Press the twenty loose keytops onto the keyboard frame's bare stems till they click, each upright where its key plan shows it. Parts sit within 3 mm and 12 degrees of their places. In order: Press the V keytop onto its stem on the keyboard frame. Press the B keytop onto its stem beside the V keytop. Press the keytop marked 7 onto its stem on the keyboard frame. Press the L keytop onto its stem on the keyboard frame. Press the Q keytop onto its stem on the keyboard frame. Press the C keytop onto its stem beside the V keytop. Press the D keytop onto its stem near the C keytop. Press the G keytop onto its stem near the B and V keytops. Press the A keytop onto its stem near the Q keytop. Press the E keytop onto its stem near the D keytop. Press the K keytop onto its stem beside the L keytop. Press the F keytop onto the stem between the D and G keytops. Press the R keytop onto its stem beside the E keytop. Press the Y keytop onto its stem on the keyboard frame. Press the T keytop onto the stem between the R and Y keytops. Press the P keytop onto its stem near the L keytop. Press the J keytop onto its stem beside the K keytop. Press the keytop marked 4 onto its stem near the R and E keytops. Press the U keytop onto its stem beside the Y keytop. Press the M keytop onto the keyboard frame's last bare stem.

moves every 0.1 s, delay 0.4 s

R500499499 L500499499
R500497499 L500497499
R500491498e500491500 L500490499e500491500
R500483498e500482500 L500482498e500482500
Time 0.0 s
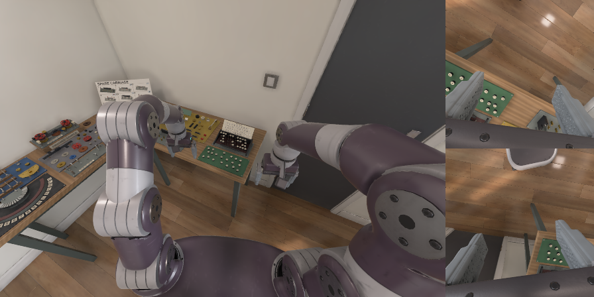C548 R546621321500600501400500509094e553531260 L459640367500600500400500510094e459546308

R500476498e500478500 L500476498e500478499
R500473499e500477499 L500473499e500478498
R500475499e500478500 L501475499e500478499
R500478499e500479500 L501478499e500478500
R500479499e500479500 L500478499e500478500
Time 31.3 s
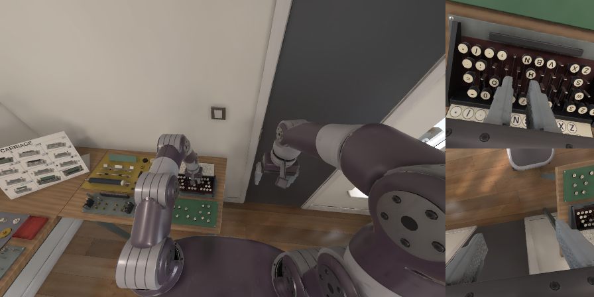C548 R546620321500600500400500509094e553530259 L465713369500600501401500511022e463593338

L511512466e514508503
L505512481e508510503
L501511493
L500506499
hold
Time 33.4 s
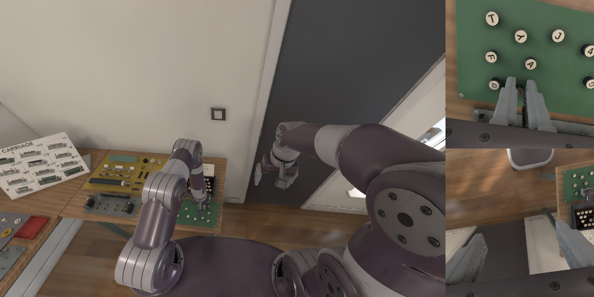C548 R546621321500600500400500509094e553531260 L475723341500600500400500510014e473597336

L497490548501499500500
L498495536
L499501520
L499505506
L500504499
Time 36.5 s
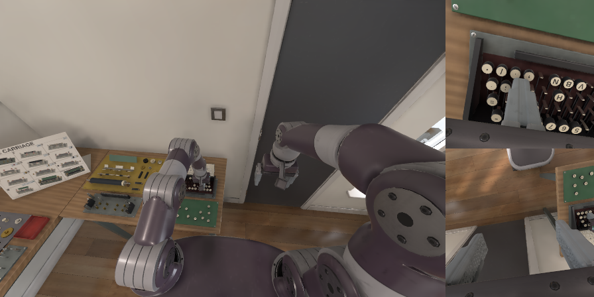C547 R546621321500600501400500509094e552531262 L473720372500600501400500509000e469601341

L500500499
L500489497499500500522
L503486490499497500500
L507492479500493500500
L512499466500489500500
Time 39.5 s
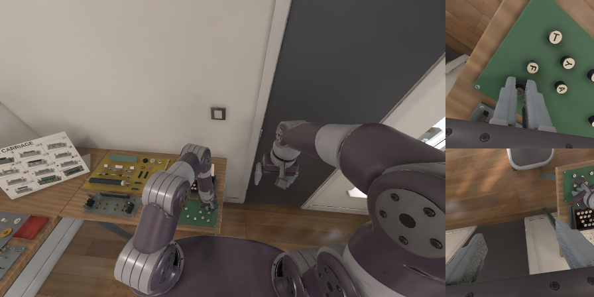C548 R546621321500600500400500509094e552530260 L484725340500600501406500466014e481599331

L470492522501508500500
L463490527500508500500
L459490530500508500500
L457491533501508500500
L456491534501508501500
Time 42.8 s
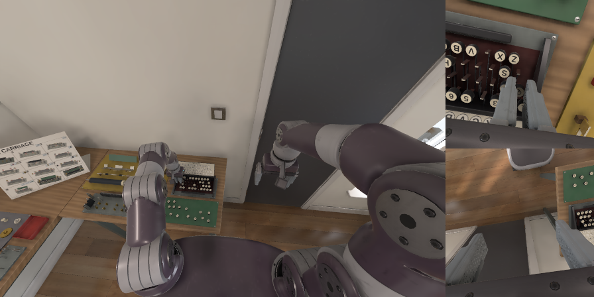C548 R546621321500600500400500509094e553530260 L435717379500600500400500510024e443604338

L500493499500500500481
L500496499
hold
hold
L501502499
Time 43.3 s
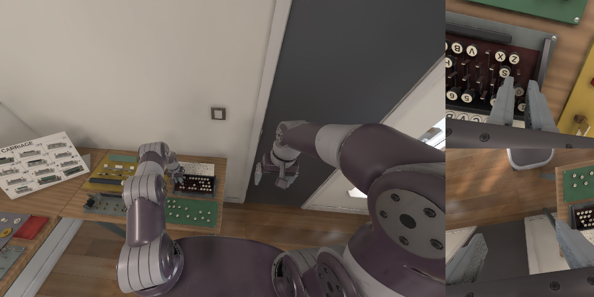C548 R546621321500600500400500509094e553530260 L435716379500600500400500510005e443603337

L501506499
L500509499
L500511499
L500513499
hold
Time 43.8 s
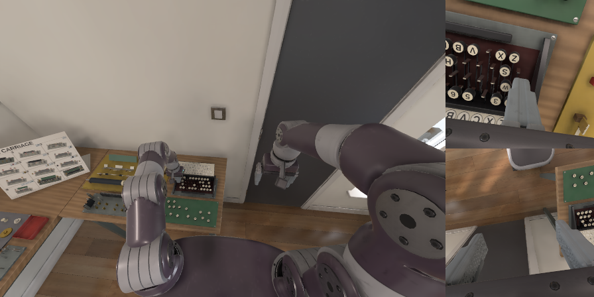C548 R546621321500600500400500509094e553530260 L435717379500600500400500510000e443604338

hold
hold
hold
L500500499
L500488498499498500522
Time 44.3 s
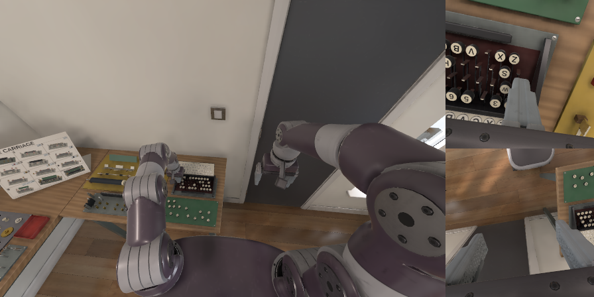C547 R546621321500600501400500509094e552530262 L434717380500600501400500510000e442606339

L497487494500488500500
L495493485500476500500
L492499475500462500500
L490502469500451500500
L488505466499446500500
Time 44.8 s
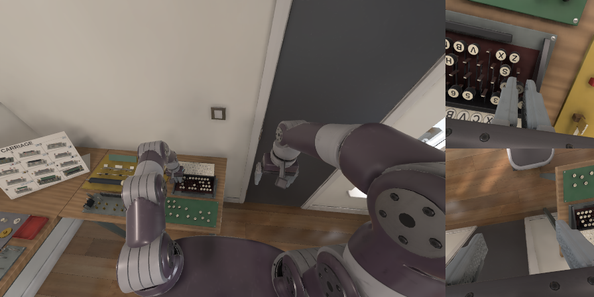C548 R546621321500600500400500509094e553530259 L434714377500600500400500502022e443601336

L486508464499446500500
L487510465500446500500
L489511467500446500500
L491509474499446500500
L494507482499449500500
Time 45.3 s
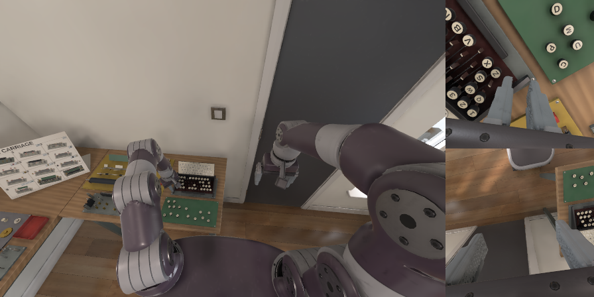C548 R546621321500600500400500509094e553530260 L428717361500600500437500423022e436597333

L497508490500459501500
L500510497500470501500
L501506500500484500500
L501501499500495500500
hold
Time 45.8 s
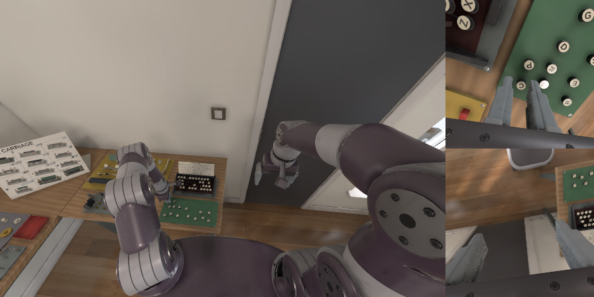C548 R546620321500600500400500509094e553530260 L424722350500600500527500404022e431599331

hold
L500502499
L500505499
L501504499
L501502500500500500488
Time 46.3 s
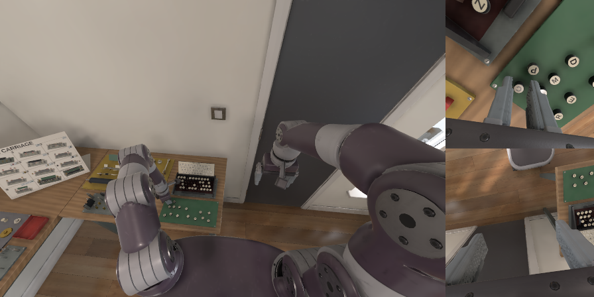C548 R546621321500600500400500509094e553530260 L424724349500600500541500409022e431601331

hold
hold
hold
L500497499500502500500
L500490499500510500496
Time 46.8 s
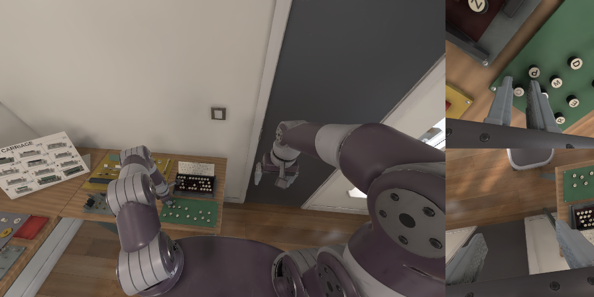C548 R546621321500600500400500509094e553530260 L424726350500600500541500409014e431603331

L502484500500520500505
L506486503500534500500
L512491507500545500500
L518492514500549500500
L523492519501550500500
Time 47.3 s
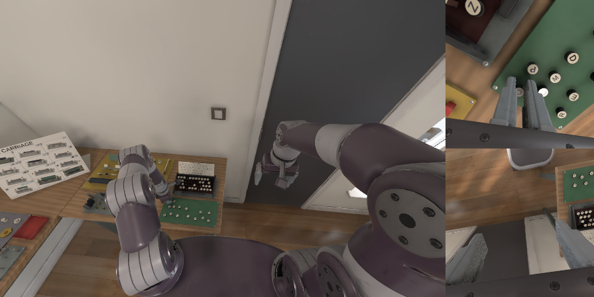C548 R546621321500600500400500509094e553530260 L424723350500600500526500403014e431599330

L527492521501550499500
L530493521500551499500
L528496521500551500500
L525498519500549500500
L520498516501545499500
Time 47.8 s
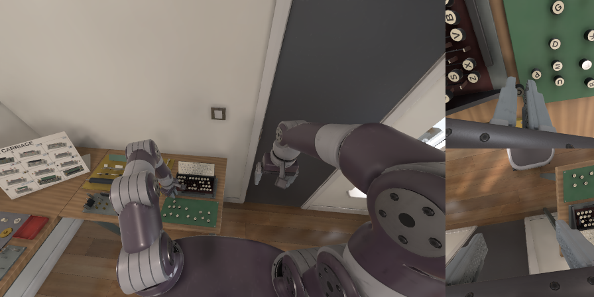C548 R546621321500600500400500509094e553530260 L434718358500600500438500421014e440596333

L514499510501538499500
L507503504501526500500
L502506501500515500500
L500504499500506500500
hold
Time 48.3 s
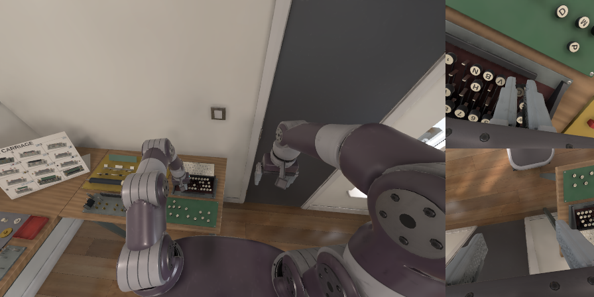C548 R546621321500600500400500509094e553530260 L446717368501600500400501497014e449598336

hold
L501501499500500500500
L501504499
L500504499
L500503499
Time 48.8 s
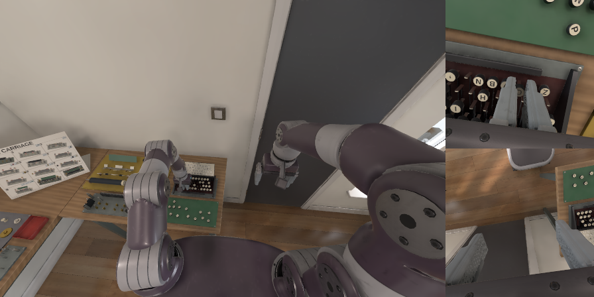C548 R546621321500600500400500509094e553530260 L447719368500600500401500511014e450600337

hold
L500500499
hold
hold
L500500499500500500510
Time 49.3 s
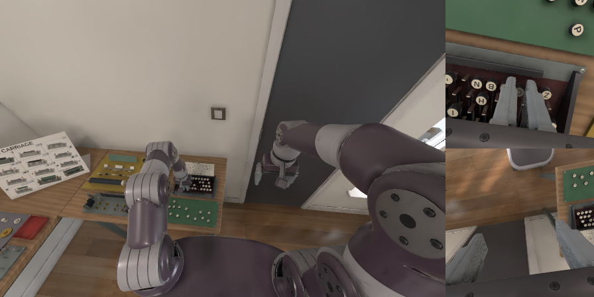C548 R546621321500600500400500509094e553530260 L447721368500600500401500511014e450602337

L500500499500500500505
hold
hold
L500498499
L500495499
L500494499500500500481
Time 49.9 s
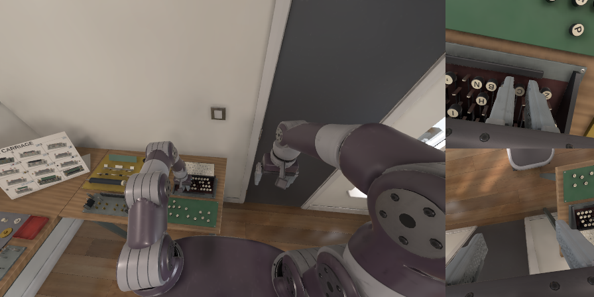C548 R546621321500600500400500509094e553530260 L447721368500600500401500511019e450602337

L500496499
hold
hold
L501501500
L501505499
L500509499
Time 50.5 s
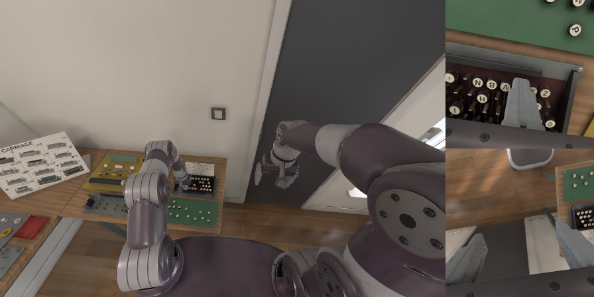C548 R546621321500600500400500509094e553530260 L447720368500600500401500511000e450601337

L500511499
L500514498
hold
hold
hold
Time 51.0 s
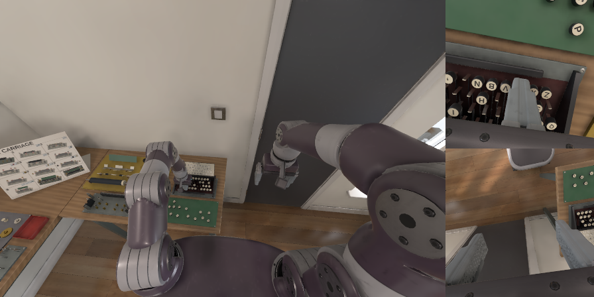C547 R546621321500600501400500509094e552530261 L446722369500600501401500511000e450603338

hold
L500500499
L499488498499502500522
L498486494500511500500
L497492485500523500500
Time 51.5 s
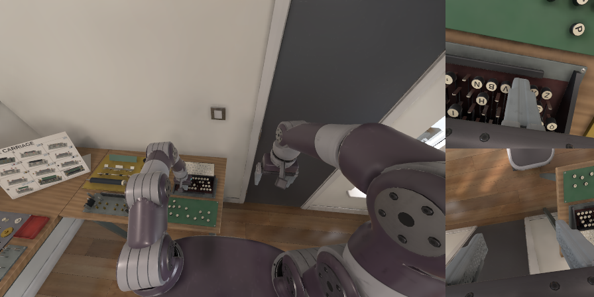C547 R546621321500600501400500509094e552530262 L446722370500600501401500511000e449603339

L495496476500535500500
L493498471500545500500
L491501468500549500500
L490503467500549500500
L491505468500549500500
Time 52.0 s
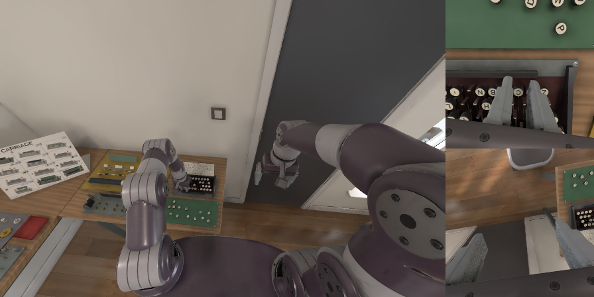C548 R546620321500600500400500509094e553530260 L445718362500600500410500543022e448597335

L492506469500550500500
L494506475500550500500
L496505483500548500500
L498507491500539500500
Re500500501 L500509496500528500500e500510497
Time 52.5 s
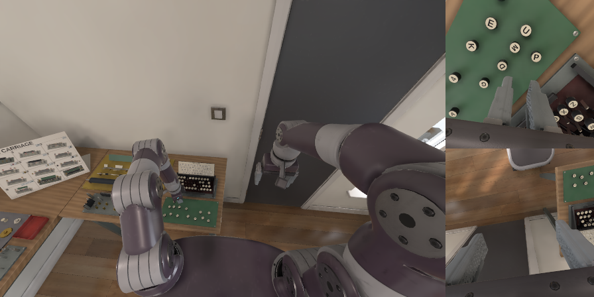C548 R546621321500600500400500509094e553530260 L440720345501600500482500598022e443595331

L501506499501514500500
L500501499501504500500
L500499499
hold
hold
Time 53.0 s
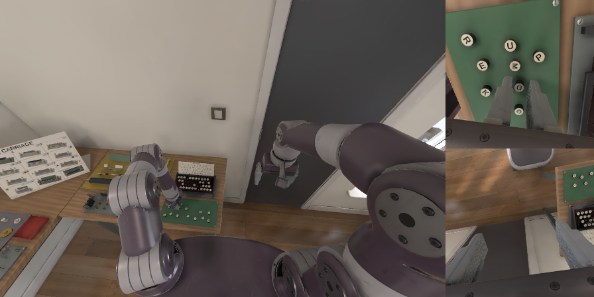C548 R546621321500600500400500509094e553530260 L439724341500600500543500590022e442599329

hold
hold
L500503499
L500506499
L501504499
L501502499500500500488
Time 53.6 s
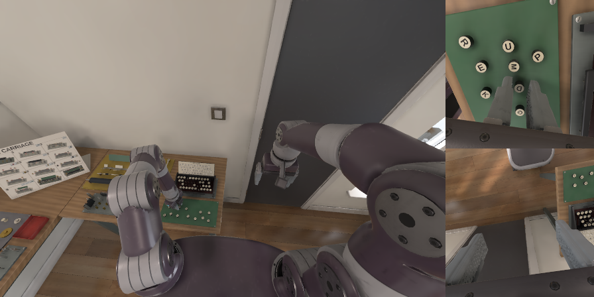C548 R546621321500600500400500509094e553530260 L439724341500600500543500590022e442599329

hold
L500499499
hold
L500498499500499500500
L500490499500491500496
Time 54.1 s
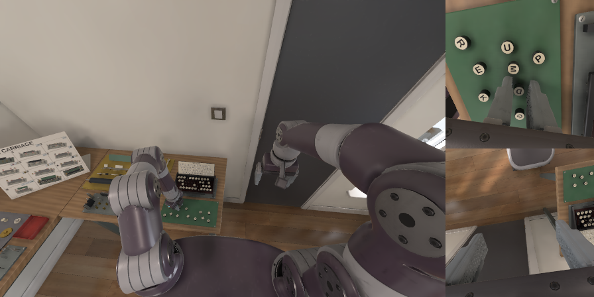C548 R546621321500600500400500509094e553530260 L439726341500600500543500590014e442601329

L501483500500481500505
L502486506500469500500
L503491515500459500500
L505492524499455500500
L506490531499454500500
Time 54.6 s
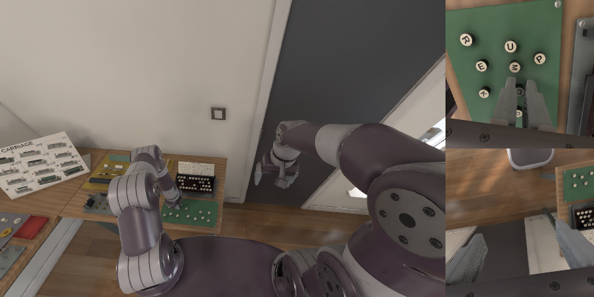C548 R546621321500600500400500509094e553530260 L439723341500600500530499596014e442597329

L507489536500454500500
L508491538500454500500
L508493537500453500500
L507495534500453500500
L505496526501458500500
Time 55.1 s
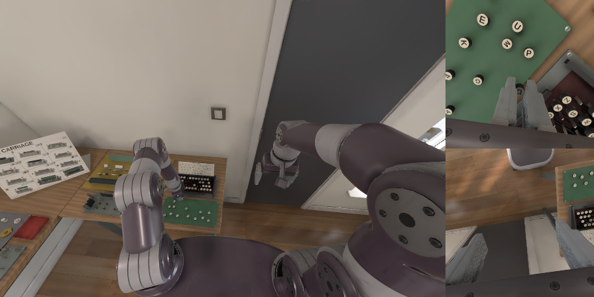C548 R546621321500600500400500509094e553530260 L442718356500600500449500586014e445594334

L503498518501465500500
L502503509501476500500
L501506502500487500500
L500504499500494500500
hold
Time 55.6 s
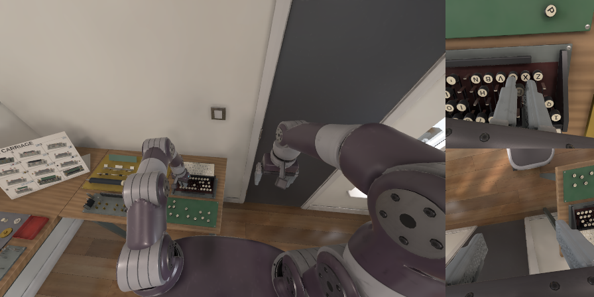C548 R546621321500600500400500509094e553530260 L445715372500600500402500522014e449598337

hold
L501501499
L501503499
L500504499
L500503499
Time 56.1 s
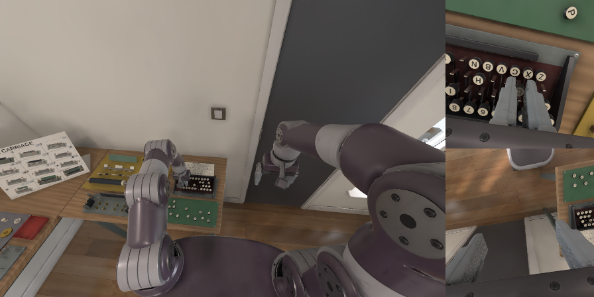C548 R546621321500600500400500509094e553530260 L445717373500600500400500509014e449601338

L500501499
hold
hold
L501500499500500500510
L501500499500500500505
